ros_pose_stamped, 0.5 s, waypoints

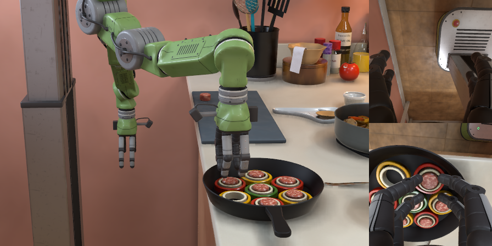R 357 -528 967, 0 0 -100, -9 100 0, 23, tips 19 -19 146, 18 20 147, -18 20 147, -18 -19 146. L 86 283 679, 0 0 -100, 0 -100 0, 126, tips 18 74 147, 18 -74 147, -18 -74 147, -18 74 147. Base. Camera 211 -1710 1455, 4 95 -31, 100 -4 0
right_pose: {position: {x: 0.3574, y: -0.5277, z: 0.9666}, orientation: {x: -0.047, y: 0.999, z: -0.001, w: 0.001}}
right_gripper: {position: 0.0231}
right_thumb: {thumb_x: 0.0187, thumb_y: -0.0195, thumb_z: 0.1461}
right_index: {index_x: 0.0184, index_y: 0.0196, index_z: 0.1468}
right_middle: {middle_x: -0.0184, middle_y: 0.0196, middle_z: 0.1466}
right_ring: {ring_x: -0.0184, ring_y: -0.0194, ring_z: 0.1465}
left_pose: {position: {x: 0.0858, y: 0.2828, z: 0.6791}, orientation: {x: -1.000, y: 0.001, z: 0.001, w: 0.001}}
left_gripper: {position: 0.1261}
left_thumb: {thumb_x: 0.0184, thumb_y: 0.0740, thumb_z: 0.1466}
left_index: {index_x: 0.0184, index_y: -0.0741, index_z: 0.1465}
left_middle: {middle_x: -0.0184, middle_y: -0.0741, middle_z: 0.1465}
left_ring: {ring_x: -0.0184, ring_y: 0.0740, ring_z: 0.1466}
base: {forward: 0.0000, left: 0.0000, turn_left: 0.000}

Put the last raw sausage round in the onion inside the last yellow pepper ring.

right_pose: {position: {x: 0.4022, y: -0.4331, z: 0.9927}, orientation: {x: -0.047, y: 0.999, z: -0.001, w: 0.001}}
right_gripper: {position: 0.0273}
right_thumb: {thumb_x: 0.0187, thumb_y: -0.0219, thumb_z: 0.1461}
right_index: {index_x: 0.0184, index_y: 0.0214, index_z: 0.1467}
right_middle: {middle_x: -0.0184, middle_y: 0.0213, middle_z: 0.1466}
right_ring: {ring_x: -0.0184, ring_y: -0.0220, ring_z: 0.1465}
left_pose: {position: {x: 0.0858, y: 0.2831, z: 0.6789}, orientation: {x: -1.000, y: 0.001, z: 0.001, w: 0.001}}
